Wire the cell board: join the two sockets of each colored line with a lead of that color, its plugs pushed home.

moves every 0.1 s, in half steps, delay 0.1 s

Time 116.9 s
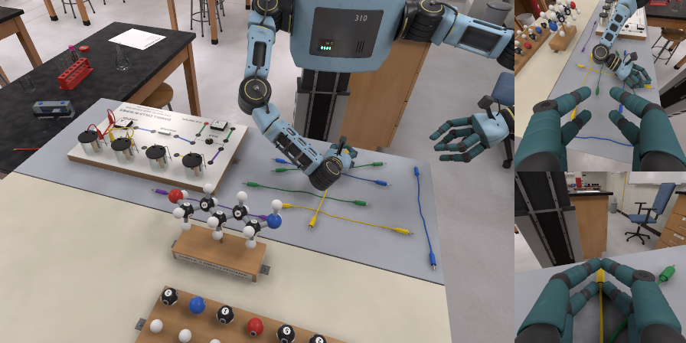C545 R577675453548531582586500449000t519495631i519507631m481510631r481491631e500622453 L616623400421561509511500599024t519520631i519480631m481480631r481520631e686591467

R494488495498502501500t500513494r500521489 L498496501
R489472486497506502500 L501494502500498500500
R481446471491510504500e458460486 L502490499500498503500
R474422457488514507500 L503488498500496503500
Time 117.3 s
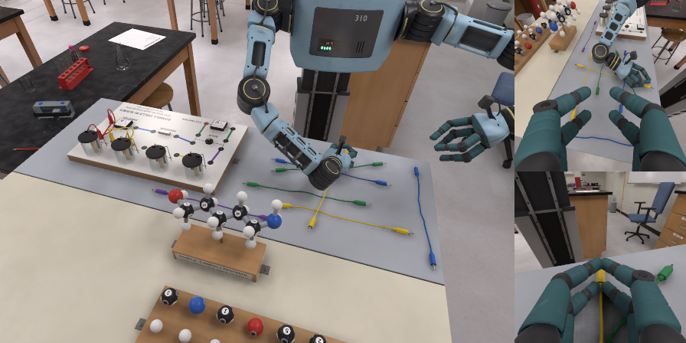C545 R576673452549532581586501448000t519496631i519507631m481509631r481492631e499621453 L616623400421561509511500599024t519520631i519480631m481480631r481520631e686591467

R468404447484518509500 L505484496500494503500
R466394440484520512500 L508484497500494503500
R464388437484520512500 L509484496501494504500
R464386437485520513500e448424494 L510486493501494504500
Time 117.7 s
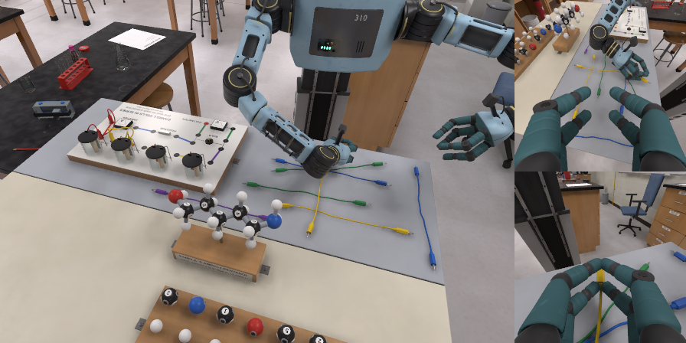C545 R572660444554541574581500441000t519496631i519507631m481509631r481492631e488611451 L617621399420560507509500600024t519520631i519480631m481480631r481520631e687591468

R464384437485522513500e454422494 L510490493499492506500
R464386437483522515500e460422497 L511494492499492506500
R464386437483522515500e469426498 L513496491499490506500
R464386434483520515500e479426498 L513496491500490507500
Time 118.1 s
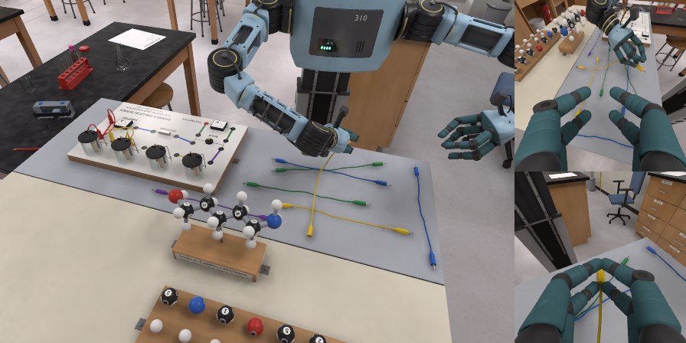C545 R567643433558552563573500432000t519496631i519507631m481509631r481492631e480599450 L619620398418558504505500600024t519520631i519480631m481480631r481520631e687591469

R464386434486520515500 L513498491500490507500
R464386434486520515500 L513498491500490507500
R465386436486522515500 L513498491499490506500
R465388436487522517500 L513498491499490506500
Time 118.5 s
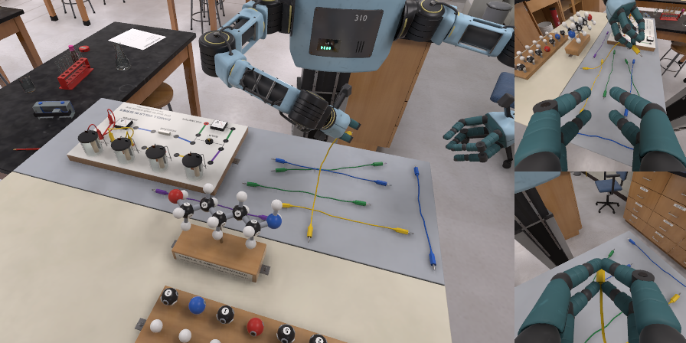C545 R561625422560562551565500424000t519496631i519507631m481509631r481492631e477588450 L621619396416554500499500600024t519520631i519480631m481480631r481520631e688591470

R464386437487522517500e514428495 L514500492499490506500
R459386438487520517500e519428496 L514500492499490506500
R443392440487516517500e519434499 L514498489500490507500
R422404441489514518500e517442503 L514498489500490507500
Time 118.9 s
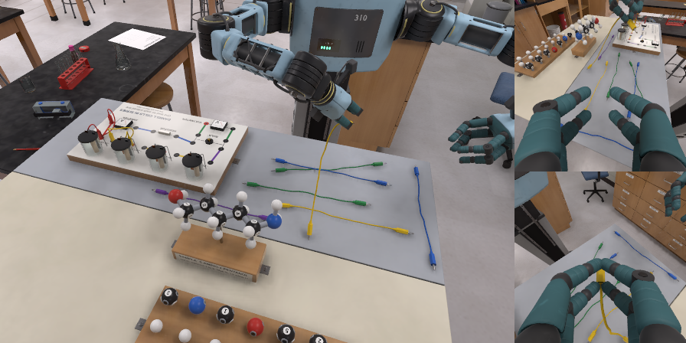C545 R556607411559570539555500417000t519496631i519507631m481509631r481492631e477577450 L623619394414552495494500600024t519520631i519480631m481480631r481520631e689591471

R398428443490512517500e509454506 L513498491499492506500
R384452447490510517500 L510498493499492506500
R392476455492508513500 L508498494498492504500
R413490467494506512500 L505498496498494504500
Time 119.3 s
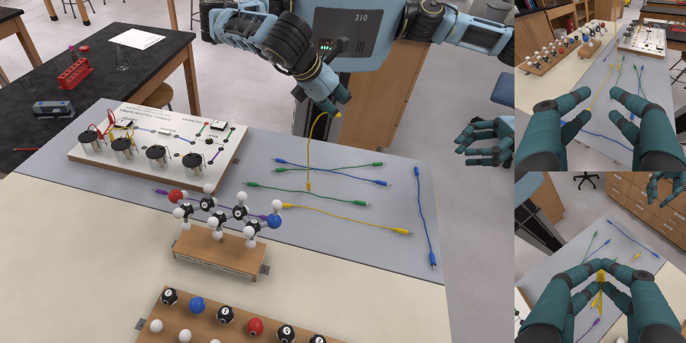C545 R542595401555578531549500413000t519496631i519507631m481509631r481492631e479569451 L626619392413548491489500599024t519520631i519480631m481480631r481520631e689591472

R446498480
hold
L501500502
hold
